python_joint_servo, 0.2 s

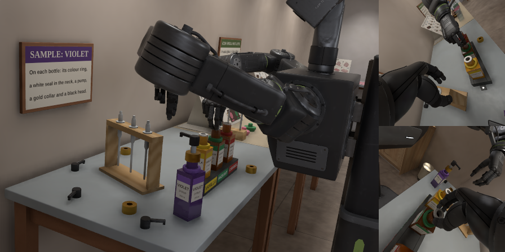R joints 108 56 -99 133 114 -53 -19, 337 -78 976, -4 -1 -100, -2 100 -1, 21, tips 13 22 104, 20 56 106, 5 56 105, -8 35 49, -18 34 44. L joints 130 61 -112 130 112 -52 0, 393 123 1033, 0 0 -100, -44 90 0, 37, tips 12 -15 104, 20 -64 106, 6 -64 105, -9 -34 55, -18 -33 50. Torso joints 645. Base. Camera -80 998 1249, 42 -88 -24, -89 -45 9
right.servo_j([1.891, 0.974, -1.735, 2.323, 1.997, -0.926, -0.328])
right.gripper.move(0.021)
right.move_thumb(0.013, 0.022, 0.104)
right.move_index(0.020, 0.056, 0.106)
right.move_middle(0.005, 0.056, 0.105)
right.move_ring(-0.008, 0.035, 0.049)
right.move_little(-0.018, 0.034, 0.044)
left.servo_j([2.264, 1.068, -1.963, 2.261, 1.954, -0.902, 0.005])
left.gripper.move(0.037)
left.move_thumb(0.012, -0.015, 0.104)
left.move_index(0.020, -0.064, 0.106)
left.move_middle(0.006, -0.064, 0.105)
left.move_ring(-0.009, -0.034, 0.055)
left.move_little(-0.018, -0.033, 0.050)
torso.move(0.645)
base.move(0.000, 0.000, 0.000)

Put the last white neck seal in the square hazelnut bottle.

right.servo_j([1.869, 0.988, -1.736, 2.320, 2.002, -0.911, -0.354])
right.gripper.move(0.007)
right.move_thumb(0.014, 0.028, 0.103)
right.move_index(0.020, 0.053, 0.104)
right.move_middle(0.005, 0.053, 0.104)
left.move_thumb(0.013, -0.014, 0.104)
left.move_little(-0.017, -0.033, 0.050)
